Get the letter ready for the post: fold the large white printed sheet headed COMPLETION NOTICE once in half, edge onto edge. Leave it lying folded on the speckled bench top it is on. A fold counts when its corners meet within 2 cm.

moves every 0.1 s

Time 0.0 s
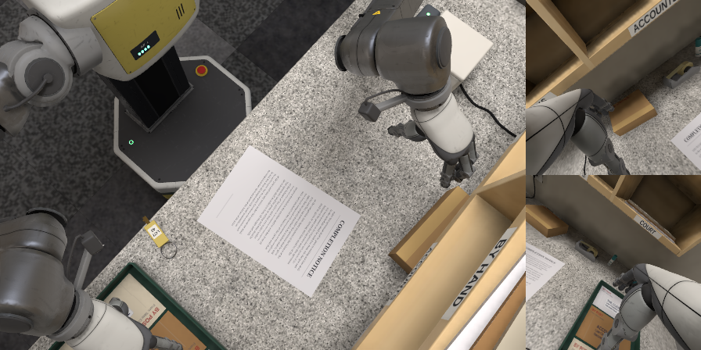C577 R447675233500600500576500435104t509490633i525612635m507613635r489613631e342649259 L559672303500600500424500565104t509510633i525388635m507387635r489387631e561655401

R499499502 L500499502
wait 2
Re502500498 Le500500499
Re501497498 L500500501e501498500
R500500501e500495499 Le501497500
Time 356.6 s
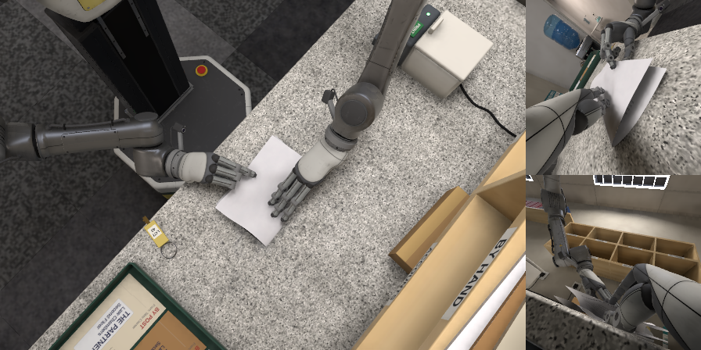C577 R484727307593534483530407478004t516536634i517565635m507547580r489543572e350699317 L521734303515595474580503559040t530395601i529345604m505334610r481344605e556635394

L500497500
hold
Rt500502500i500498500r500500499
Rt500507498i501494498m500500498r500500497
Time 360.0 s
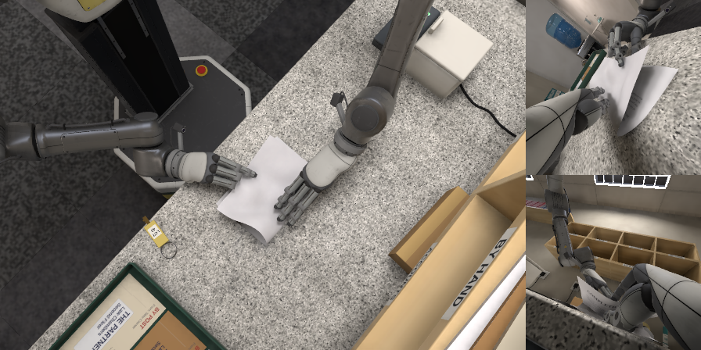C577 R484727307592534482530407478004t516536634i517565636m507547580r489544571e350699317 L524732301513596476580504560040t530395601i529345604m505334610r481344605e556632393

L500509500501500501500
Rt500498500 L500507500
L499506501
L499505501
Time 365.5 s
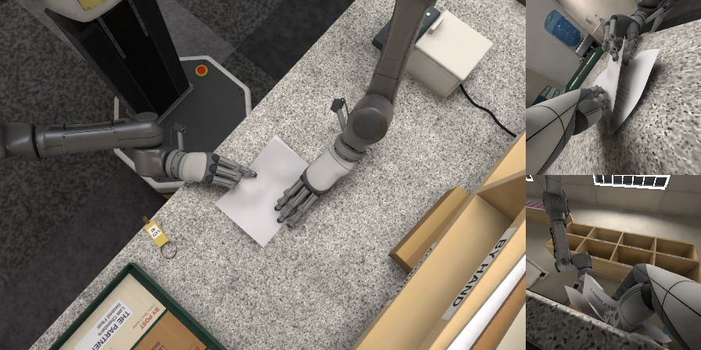C577 R485727307593534483530407478005t516536634i517565636m507547580r489544571e350699317 L524738301510597480580504560040t530396601i529345604m505334610r481344605e554637391

L500498500499500499500
L500497500498500498500
L500497501
L500497500499500499500t500499500
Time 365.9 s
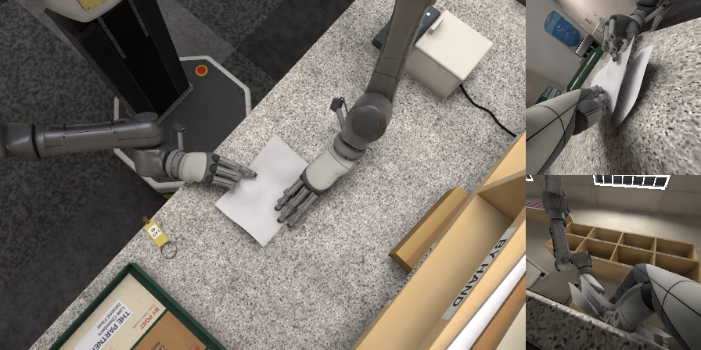C577 R484727307593534483530407478005t516536634i517565636m507547580r489544571e350699317 L524737301512597478580504560040t530396601i529345604m505334610r481344605e555637392

L499497500499500499500
hold
Lt500500501
Rt500498501 Lt500500501
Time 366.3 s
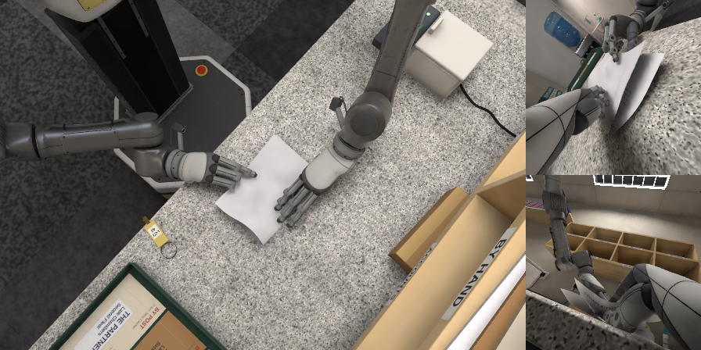C577 R484727307593534483530407478005t516536634i517565636m507547580r489544571e350699317 L524736301513597477580504559039t530395601i529345604m505334610r481344605e555636392

Lt500500499
Lt500500499
Lt501498497
Rt500499500 L500499501t500499499
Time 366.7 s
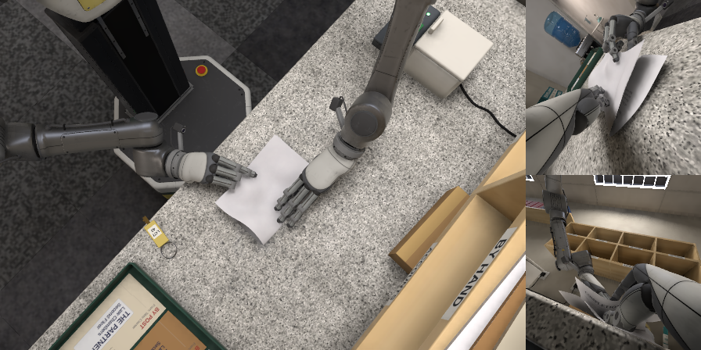C577 R484727307592534483530407478005t516535635i517565636m507547580r489544571e350699317 L524736301513597477580504559040t530396601i529345604m505334610r481344605e555636392

L500498501t501496496
L500497501t500499499
Rt500499500 L499497500t500502502
hold
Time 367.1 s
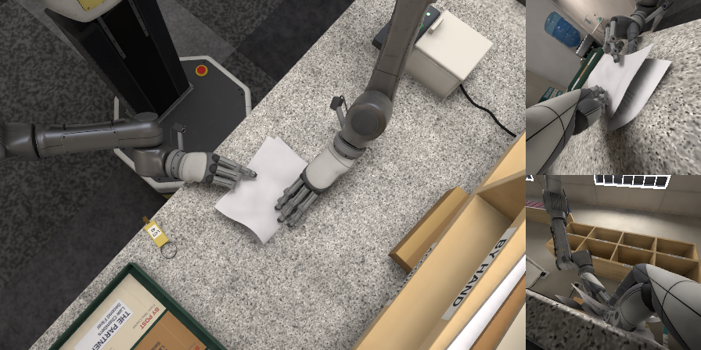C577 R484727307592534483530407478004t516536635i517565636m507547580r489544571e350699317 L524736301513597477580504559038t531394599i529345604m505334610r481344605e555636392

hold
L500499501
hold
hold
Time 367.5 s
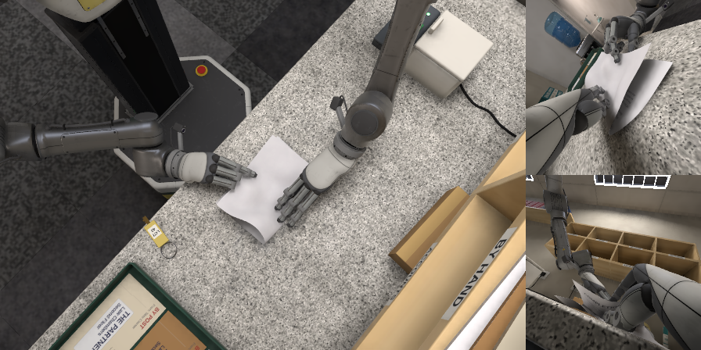C577 R484727307592534483530407478004t516536634i517565636m507547580r489544571e350699317 L524735301513597477580504559040t530396601i529345604m505334610r481344605e555636392

Rt500499500
hold
L500498500
L500497500
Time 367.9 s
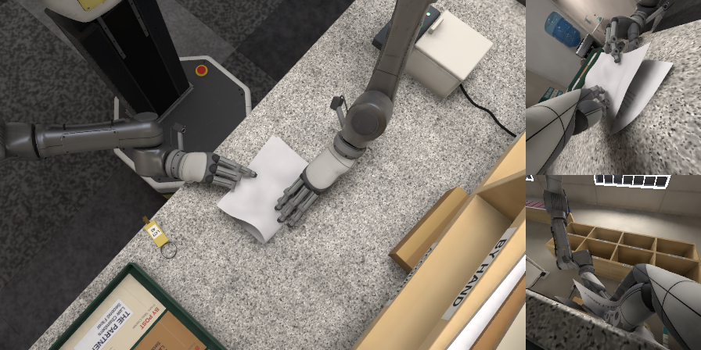C577 R484727307592534483530407478004t516536634i517565636m507547580r489544571e350699317 L524735301513597477580504559040t530396601i529345604m505334610r481344605e555635392

Rt500498500 L499496501
hold
hold
hold
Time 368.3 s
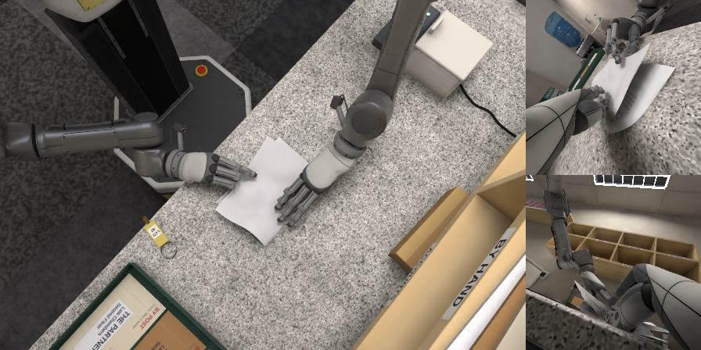C577 R484727307592534483530407478004t516536634i517565636m507547580r489544571e350699317 L524734301513597477580504560040t530396601i529345604m505334610r481344605e555635392

hold
L500498500
L500497500
L500496501
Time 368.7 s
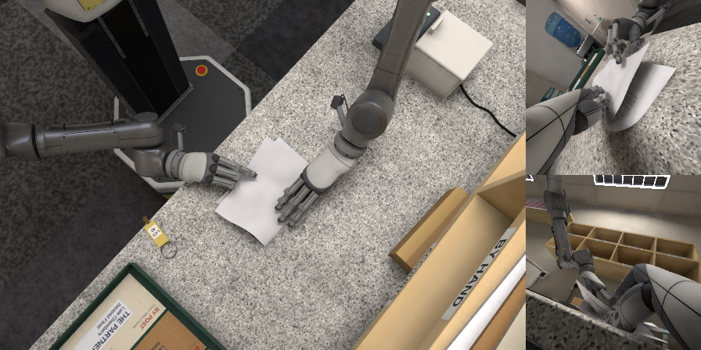C577 R484727307592534483530407478004t516536634i517565636m507547580r489544571e350699317 L524734301513597477580504559040t530396601i529345604m505334610r481344605e556634392

L499496501
hold
hold
hold
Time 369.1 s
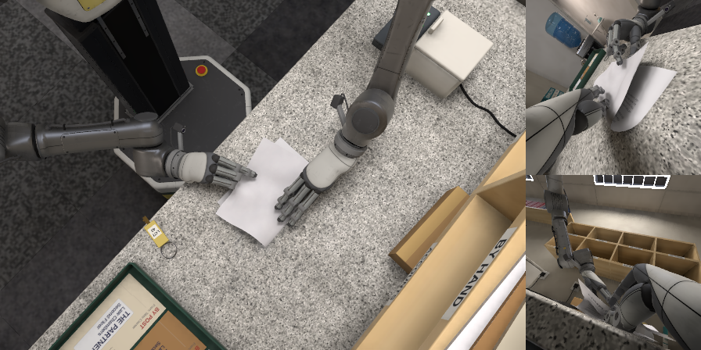C577 R484727307592534483530407478004t516536634i517565636m507547580r489544571e350699317 L524733301513597477580504560040t530396601i529345604m505334610r481344605e556633392

hold
L499501500
Rt500497501 L499502501
L500503501
L500503501
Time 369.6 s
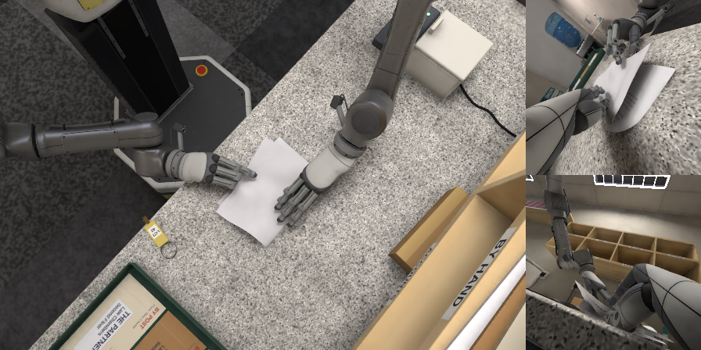C577 R484727307592534483530407478004t516536634i517565636m507547580r489544571e350699317 L524734301513597477580504559040t530396601i529345604m505334610r481344605e556634392

Rt500498500 L499503500
L500503500
L500503501
L500503501
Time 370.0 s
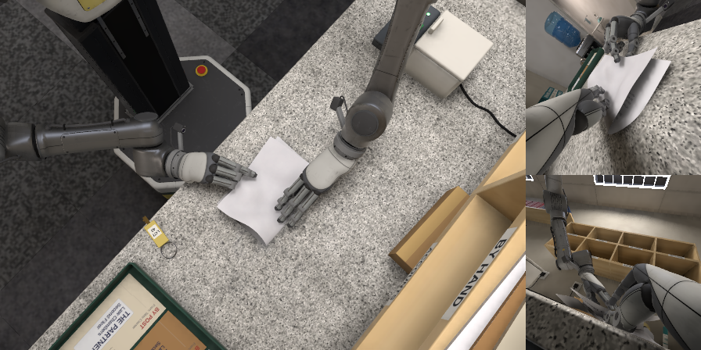C577 R484727307592534483530407478004t516536634i517565636m507547580r489544571e350699317 L524735301512597477580504559040t530396601i529345604m505334610r481344605e555636392

hold
hold
hold
hold
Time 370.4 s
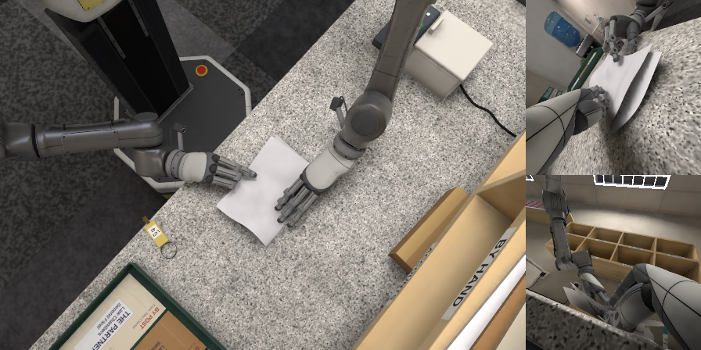C577 R484727307592534483530407478004t516536634i517565636m507547580r489544571e350699317 L524736301512597477580504559040t530396601i529345604m505334610r481344605e555636392

R499498501
R499496501
R498496503
R496496504t500501500
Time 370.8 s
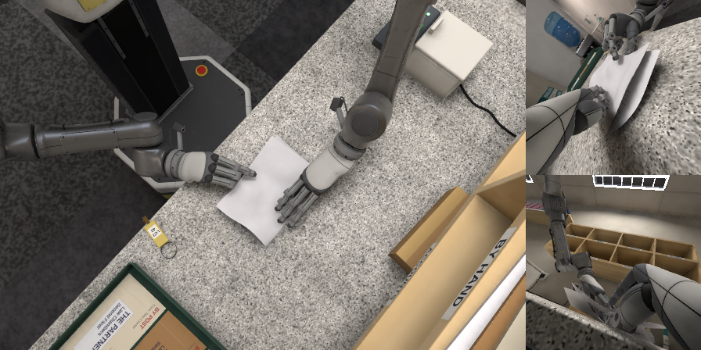C577 R484726307593533483529407478006t516534634i517565636m507547580r489544571e350699317 L524736301512597477580504559040t530396601i529345604m505334610r481344605e555636392

R491497507500500500500e494497499
R488498509501500501500
R486497510502500502500t500501500 L499500501
R486495511502500502500
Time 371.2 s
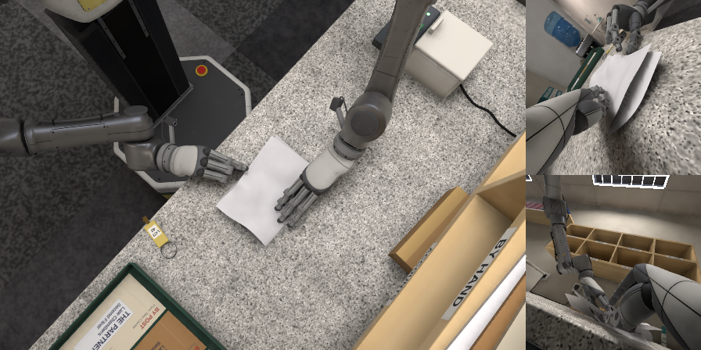C577 R479725311592535484531408476005t516535634i517565636m507547580r489544571e345697318 L524736301513597477580504559040t530396601i529345604m505334610r481344605e555636392

R485493511503500504500
R485491508504500506500
R485485504507500509500
R485479500509500511500
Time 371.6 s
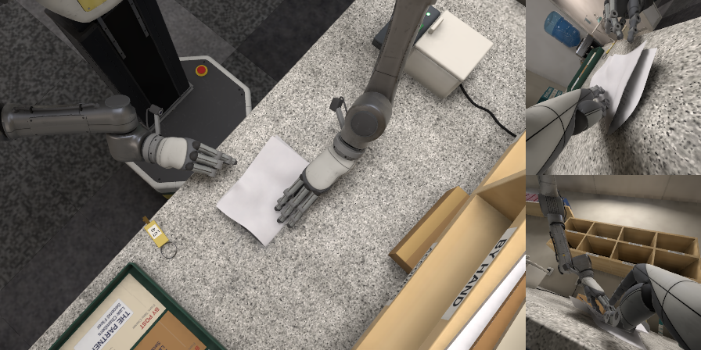C577 R473721313588546487541414469004t516536634i517565636m507547580r489544571e336694327 L524736301512597477580504559040t530396601i529345604m505334610r481344605e555636392

R487476499507500509500
R491475499505499506500e513504603
R491479497504499505500e538504614
R489485495504500507500e544500591
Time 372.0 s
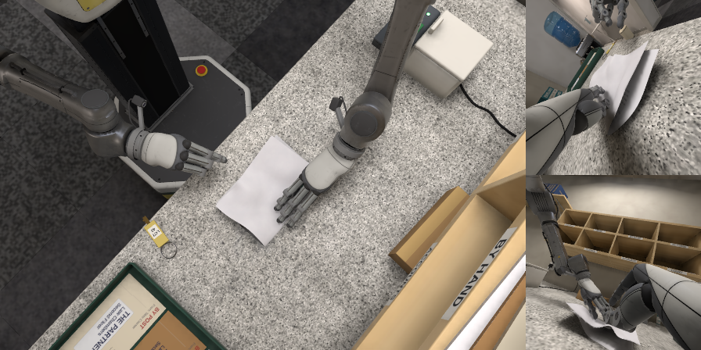C577 R469713312583555491548420463004t516536634i517565636m507547580r489544571e339694367 L524736301513597477580504559040t530396601i529345604m505334610r481344605e555637392

R492490497503500504500
hold
hold
hold
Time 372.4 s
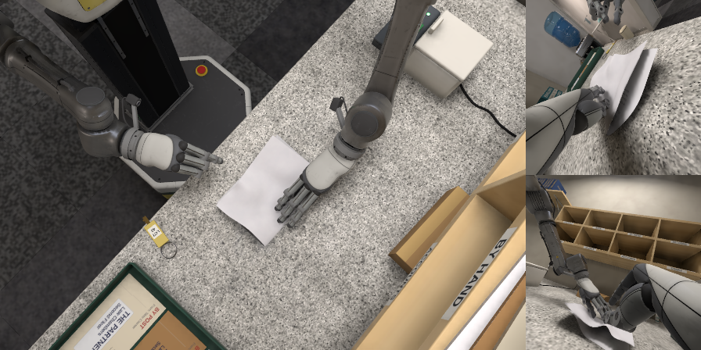C577 R467711311581558493551423461004t516536634i517565636m507547580r489544571e345693378 L524736301512597477580504559040t530396601i529345604m505334610r481344605e555637392

hold
hold
R500500502
R500500502
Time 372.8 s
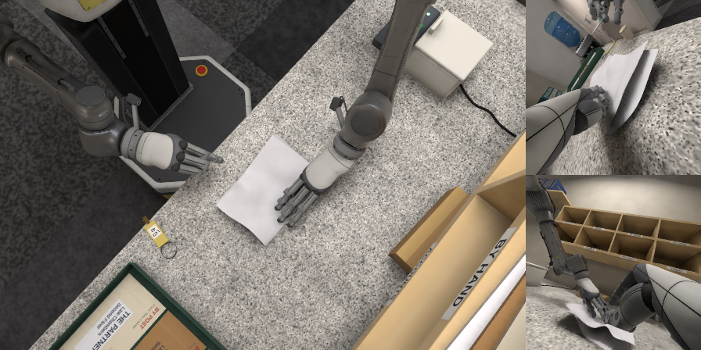C577 R467711311581558492551423461004t516536634i517565636m507547580r489544571e345693378 L524736301512597477580504559040t530396601i529345604m505334610r481344605e555636392

R500499502
hold
hold
hold
Rt500502500i499503500m500500501
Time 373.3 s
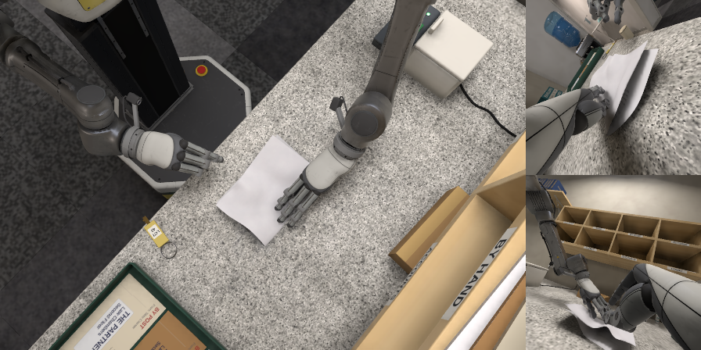C577 R467711312581558492551423461004t516536634i517566636m507547580r489544571e346693378 L524736301512597477580504559040t530396601i529345604m505334610r481344605e555637392

Rt502510499i499523501m499501514r500499505
Rt507538490i500554494m497524545r499506533
Rt512557475i509575476m495579549r495548557
Rt512554468i508558471m497610513r493596537
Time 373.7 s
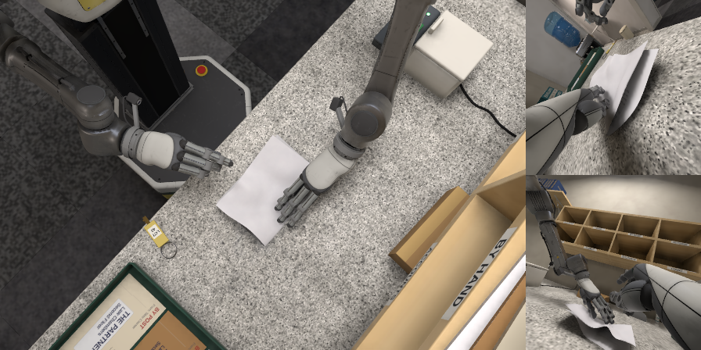C577 R467711312581558492551423461019t525583620i521635623m502602637r486571624e346693378 L524736301512597477580504559040t530396601i529345604m505334610r481344605e555637392

Rt507529479i509529480m501584485r494598499
Ri506509492
Rt501504497i504506494m502511490r499519486
Rt501504496m501506494r499508493
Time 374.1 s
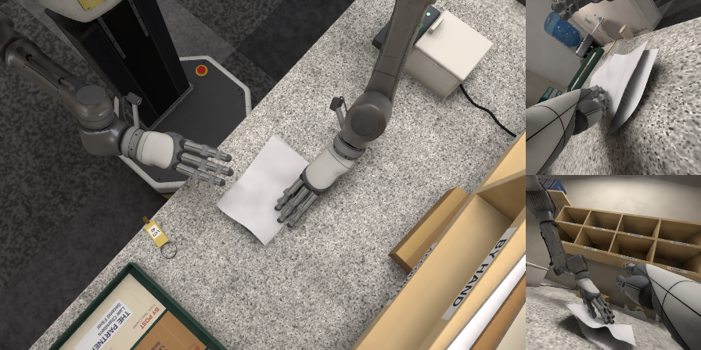C577 R467711312581558492551423461040t530602604i528654606m505663613r481652610e345693378 L524736301512597477580504559040t530396601i529345604m505334610r481344605e555637392

R499500497498498502500t501503497r500505495
R500500488493494505500e495509471
R501499480489490506500m500500499r500501498e489512451
R501499478488489507500m500501499e491511447
